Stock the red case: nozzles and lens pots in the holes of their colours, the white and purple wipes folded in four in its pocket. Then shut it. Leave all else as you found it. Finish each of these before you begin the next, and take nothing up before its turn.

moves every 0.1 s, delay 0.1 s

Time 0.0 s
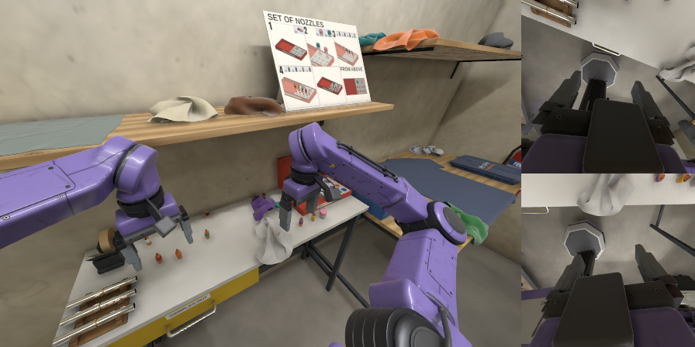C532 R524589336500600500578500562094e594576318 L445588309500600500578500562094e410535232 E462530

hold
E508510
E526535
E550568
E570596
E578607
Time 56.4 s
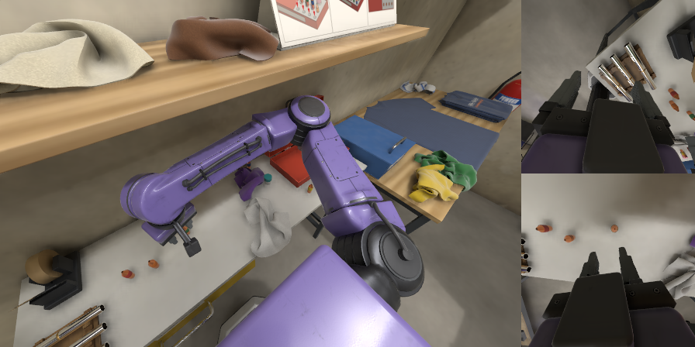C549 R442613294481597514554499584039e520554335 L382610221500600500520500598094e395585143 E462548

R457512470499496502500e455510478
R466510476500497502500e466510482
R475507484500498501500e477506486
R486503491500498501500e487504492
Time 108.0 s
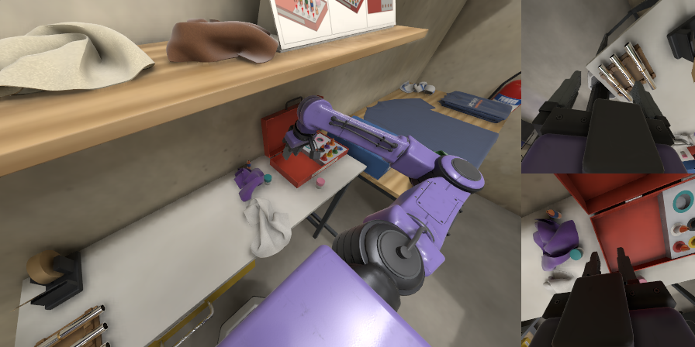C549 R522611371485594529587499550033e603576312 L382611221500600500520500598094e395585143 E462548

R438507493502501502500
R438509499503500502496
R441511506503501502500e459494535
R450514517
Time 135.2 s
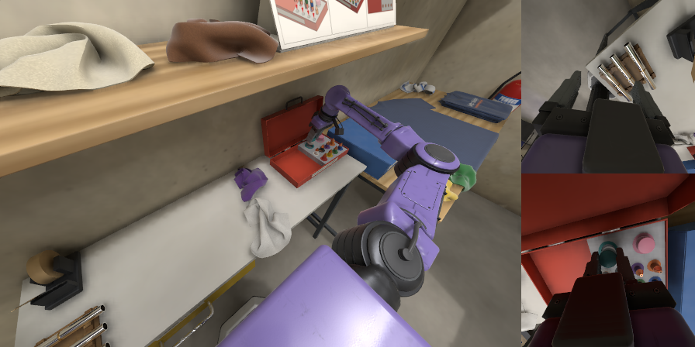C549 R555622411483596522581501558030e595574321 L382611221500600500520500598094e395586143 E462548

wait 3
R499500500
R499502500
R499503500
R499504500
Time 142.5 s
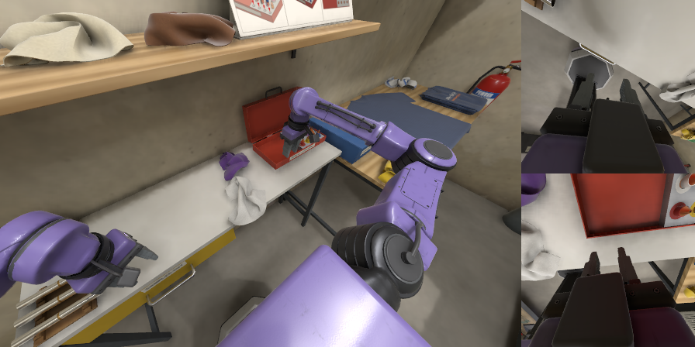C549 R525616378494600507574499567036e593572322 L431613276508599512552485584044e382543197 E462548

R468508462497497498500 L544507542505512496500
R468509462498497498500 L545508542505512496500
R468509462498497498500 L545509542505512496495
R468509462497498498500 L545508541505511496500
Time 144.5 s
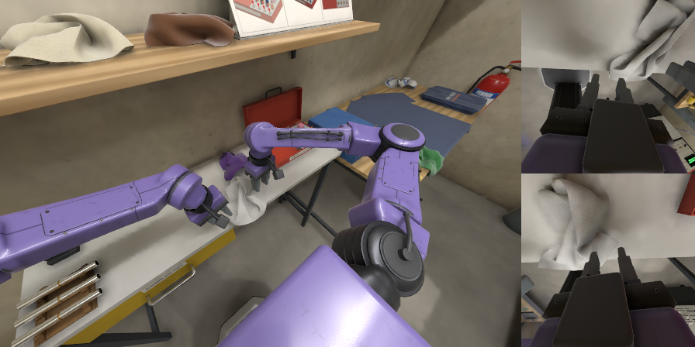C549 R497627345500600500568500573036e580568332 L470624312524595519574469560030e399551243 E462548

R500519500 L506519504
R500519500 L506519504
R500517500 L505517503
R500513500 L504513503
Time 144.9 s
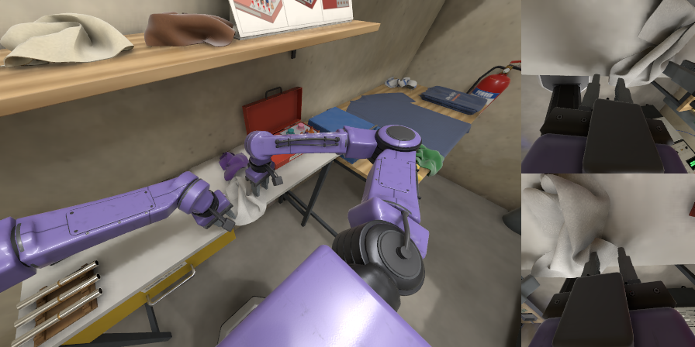C549 R497634345500600500568500573036e579569333 L472631314524595519574469560030e401555246 E462548

R500509500 L503509502501500500503
L501505501
L500502500
R500500500 L500500500500500500495
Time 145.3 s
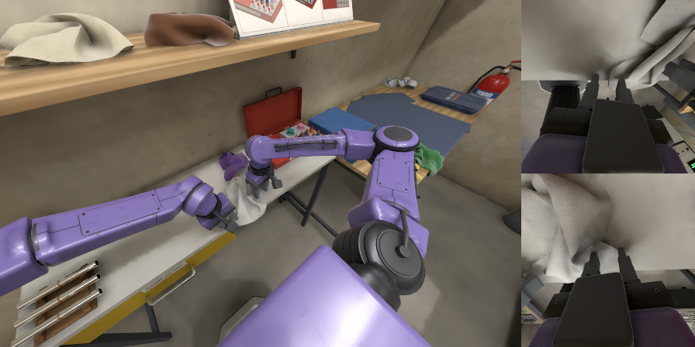C549 R497637345500600500568500573036e579570333 L473634314524595520574469560033e402557247 E462548

L500500500
L500500500500500500472
hold
hold
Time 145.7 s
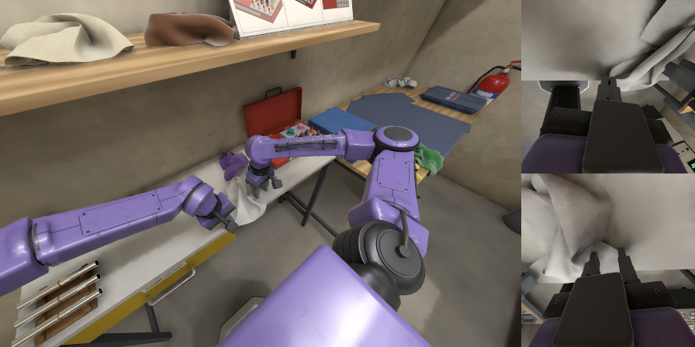C549 R497637346500600500568500573036e579570333 L473634314524595520574469560002e402557247 E462548

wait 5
R500501500
R500503500
R500504500
R500505500
R500506499
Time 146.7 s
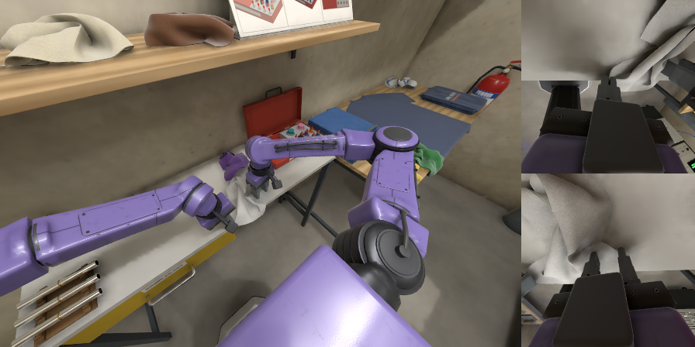C549 R497638346500600500568500573036e579570333 L473634314524595520574469560002e402557247 E462548

R500500500
hold
hold
hold
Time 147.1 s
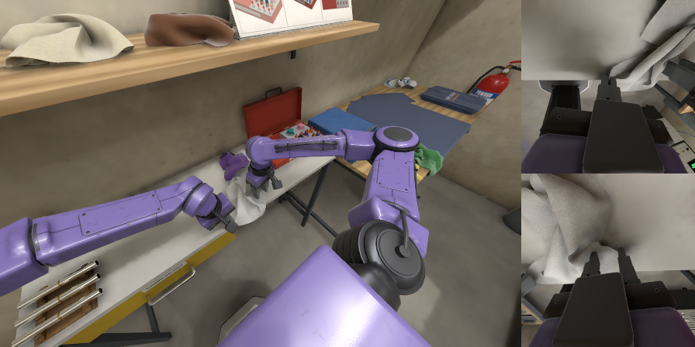C549 R497638346500600500568500573036e579570333 L473634314524595520574469560002e402557247 E462548

hold
hold
hold
hold
R500501499500500500490
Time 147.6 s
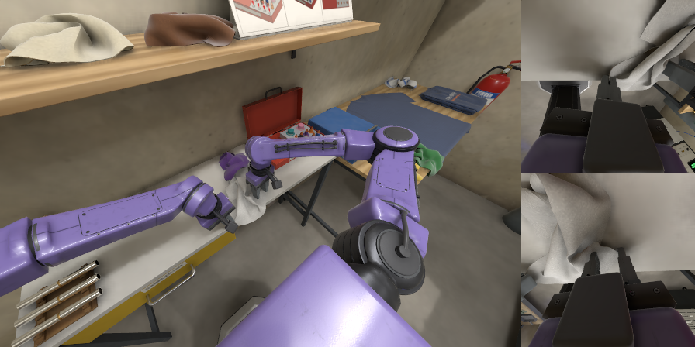C549 R497638346500600500568500573036e579570333 L473634314524595520574469560002e402557247 E462548

R500501499500500500490
R500501499499500500490
R500501500499500500490
R500501500500500500490
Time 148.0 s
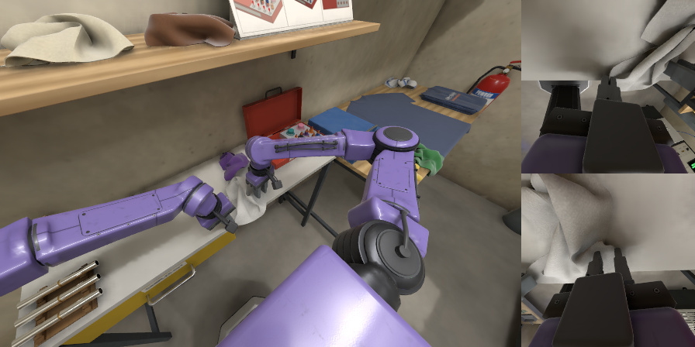C549 R497638345500600500568500573016e579570333 L473634314524595520574469560002e402557247 E462548

R500501501500500500492
R500502500500500499493
hold
R500501500500500500495
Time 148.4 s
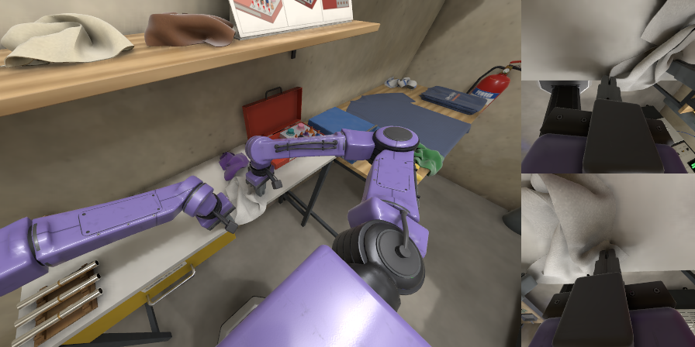C549 R497638346500600500568500573004e579570333 L473634315524595520574469560002e402557247 E462548

R501501501500500500500
hold
hold
R500502500
hold
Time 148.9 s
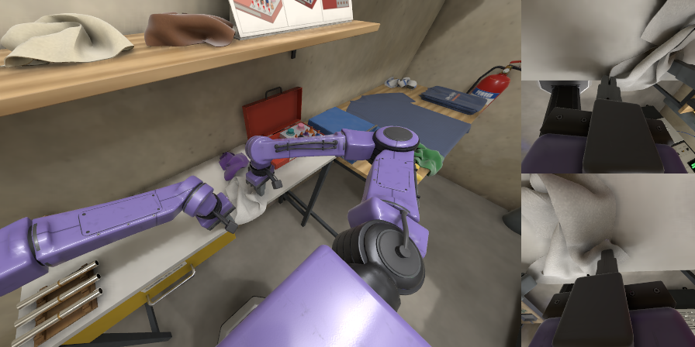C549 R497638346500600500568500573000e579570333 L473634315524595520574469560002e402557247 E462548

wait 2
R500498500
R501494500500500500514
R503491502499503501512
R506490504499507502518
R509493506498512503500
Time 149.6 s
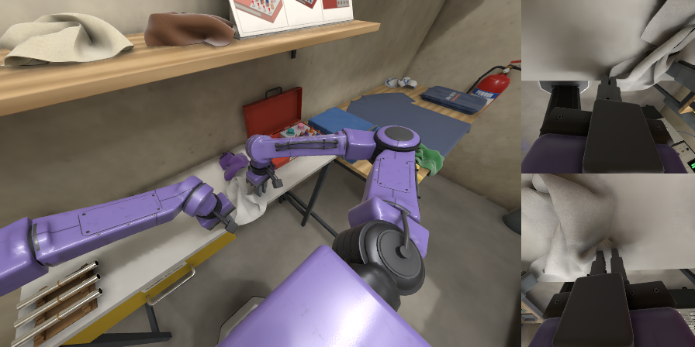C549 R497636346500600500569501573012e580570332 L473634314524595520574469560002e402557247 E462548

R511496507497514503511
R510501507497513503500
R508505505498510502500
R505507502499506501500
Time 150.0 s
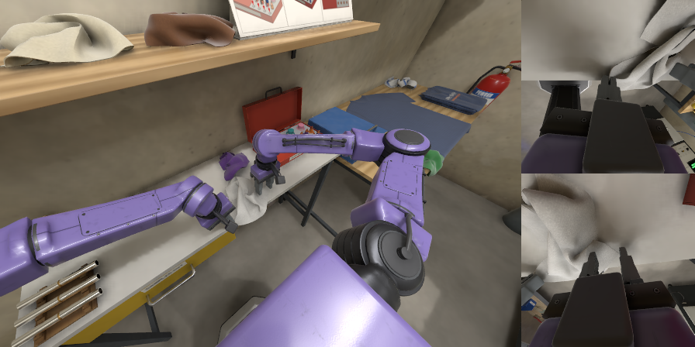C549 R501634348496600497579505561041e584571330 L473634314524595520574469560002e402557247 E462548

R502507500
hold
hold
hold
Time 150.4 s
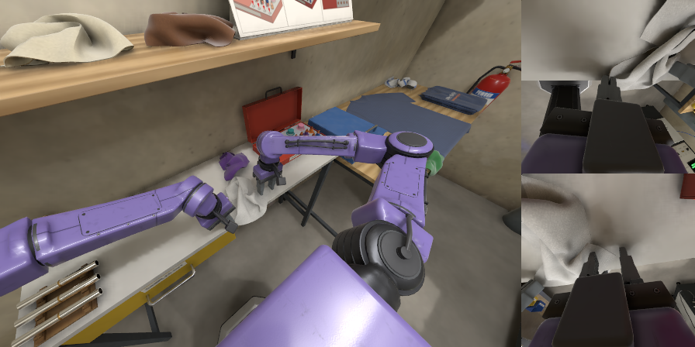C549 R502637349495600496582507557041e585571329 L473634314524595520574469560002e402557247 E462548

hold
R500500498
R500500495
R500500493
R500501495
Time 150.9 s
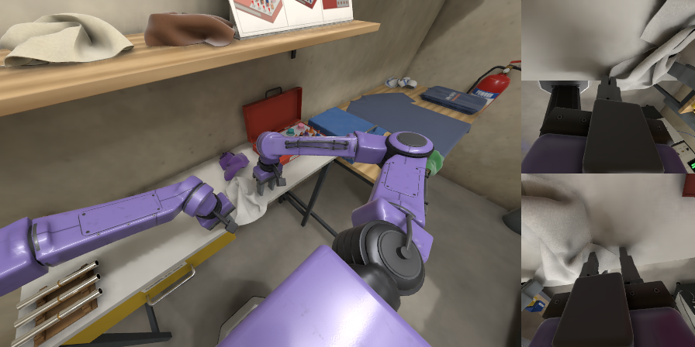C549 R502637348495600496582507557041e586571329 L473634314524595520574469560002e402557247 E462548

R500503497
R500505499
R500505500
R500505500
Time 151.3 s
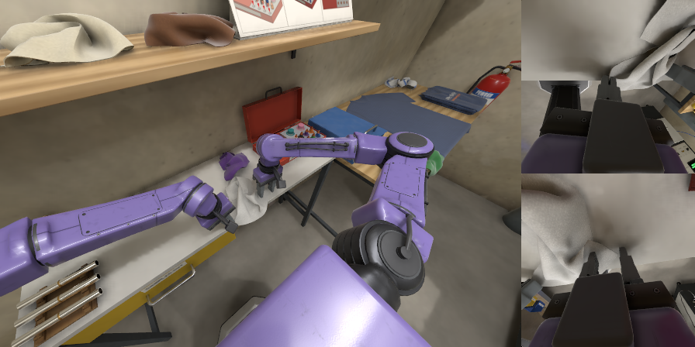C549 R502638347495600496582507557041e586572329 L473634314524595520574469560002e402557247 E462548

R500500500
hold
hold
hold
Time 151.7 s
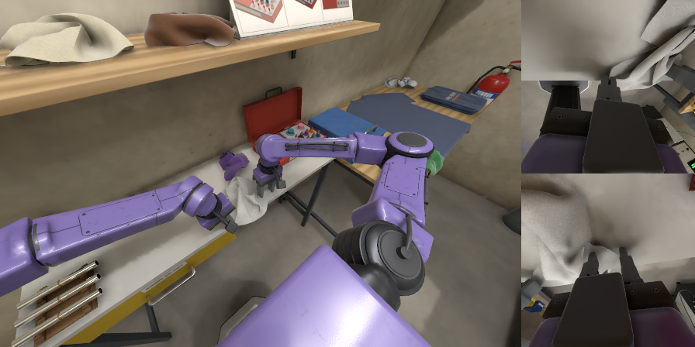C549 R502638346495600496582506557040e586572329 L473634314524595520574469560002e402557247 E462548

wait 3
R500501500
R500502500
R500503500
R500503500500500500460
hold
R499503500
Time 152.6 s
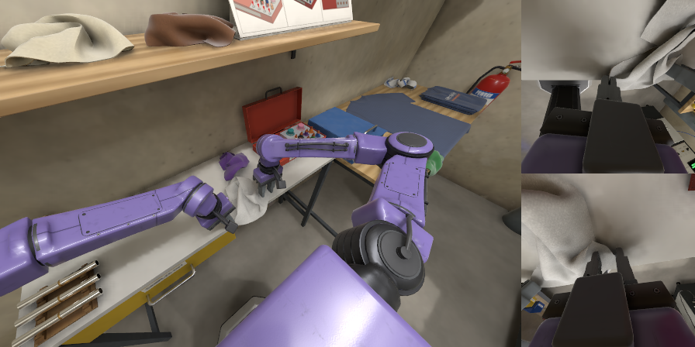C549 R502638347495600496582507557014e586572329 L473634315524595520574469560002e402557247 E462548

hold
hold
hold
R500502501
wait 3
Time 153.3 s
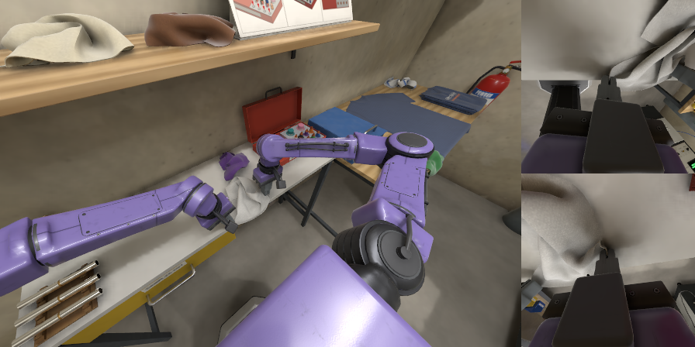C549 R502638347494600496582507557003e586572329 L473634315524595520574469560002e402557247 E462548

R500495500 L500494500
R500487500 L500488500
R500475498 L499480499500499500500
R499468494500502500500 L497475496499498501500
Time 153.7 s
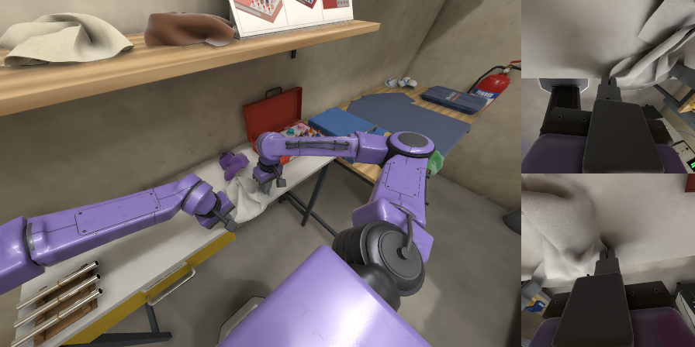C549 R502635347494600496582507557003e586571328 L473631314524595520574469560002e402556247 E462548

R497466487500506501500 L494472489498493503500
R496468481501510502500 L490473484497489505500
R495471476501512503500 L488474480496485506500
R495472474501513503500 L486474479496484507500
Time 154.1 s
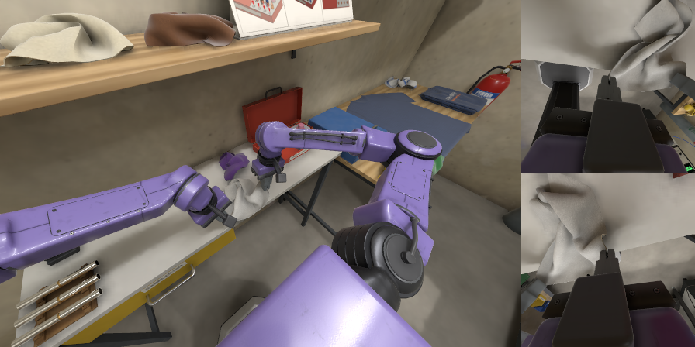C549 R501624342492600498586508550003e587570327 L470622311518596520569473567002e402550244 E462548

R494473474501513503500 L486474478496484507500
R493472474501513502500 L485475478496484507500
R492472474501513502500 L485475477496484506500
R492473474501513502500 L485475477496484506500
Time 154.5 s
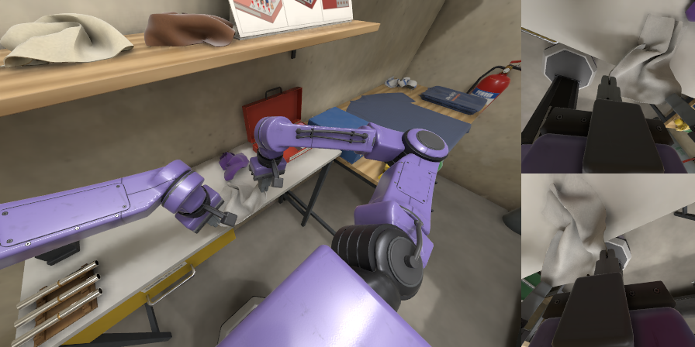C549 R499614333489599501593510536003e589568326 L465613303507598518556481580002e401540238 E462548

R491473475501512502500 L485474476496485505500
R490473475501511501500 L486474476496487504500
R490473476500511500500 L485473476497489502500
R488474476499510499500 L485473476497489501500
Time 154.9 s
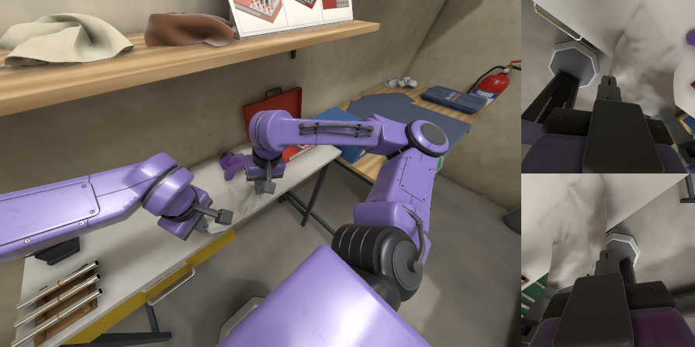C549 R496604324487599505597511522003e586563328 L460603294499599515542487590002e401533231 E462548

R487474476499510498500e478478509 L484474476497490500500
R486474477499509498500e476476508 L484474475497490500500
R487474477499510498500 L484474475498490500500
R486474477500510498500 L484473475498490501500
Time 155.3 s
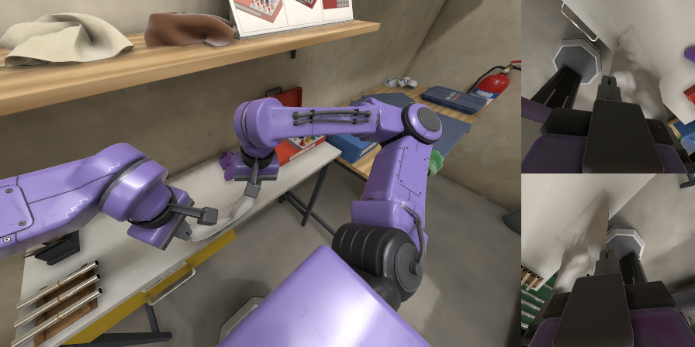C549 R492594315490599506599509510003e579555330 L455594286497599512531490595002e398529221 E462548

R486474476500510498500 L485474475498490501500
R486474477499509498500 L485474475497490500500
R487476479499509499500 L485476477497491500500
R489478481499508499500 L486478480498492500500
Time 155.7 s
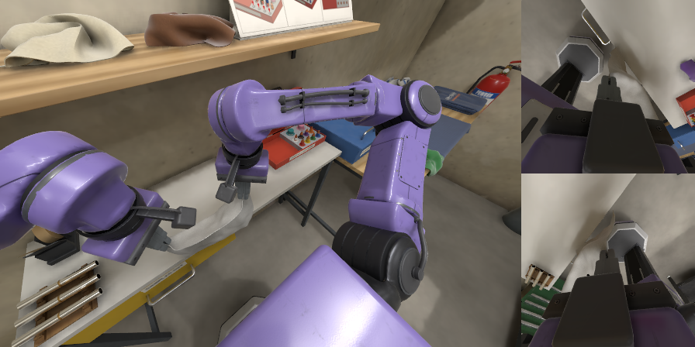C549 R487585307493600506600507498003e570544330 L449585277495599509519492598002e396526211 E462548

R491483485500507499500 L490483484498494500500
R494488489 L493487488499495500500
R497494494500502500500
R499497498 L498497498
